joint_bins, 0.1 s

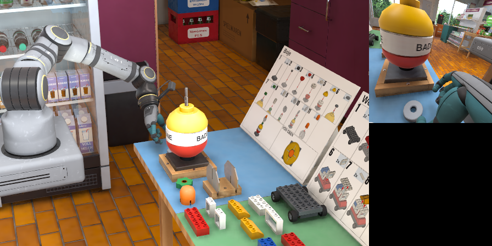R joints 110 -77 125 81 18 73 164, 462 109 39, 41 -36 -84, -66 -75 1, 33, tips 13 8 93, 13 71 93, 5 36 63. Torso joints 517. Base. Camera -53 -1454 805, 32 86 -40, 94 -35 -1

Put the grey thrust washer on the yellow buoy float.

130 126 129 126 128 127 128 106 128 128 128 128 128 128 128 128 128 128 128 128 128
